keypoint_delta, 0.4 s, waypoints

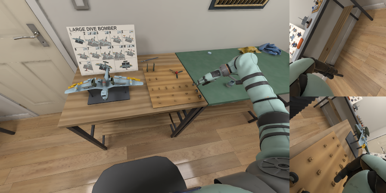R 351 434 422, -14 96 24, -98 -10 -18, 18, tips 12 19 105, 13 62 105, 5 37 63. L -561 435 -103, 5 98 -21, 100 -4 3, 81, tips 13 10 103, 18 -89 104, 3 -90 105. Base. Camera 1339, 2 80 60, 100 -3 0

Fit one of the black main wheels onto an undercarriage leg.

R502523501498499499507500501t500500500i500495500m500500499 L501500500498500499498499499 B500500500
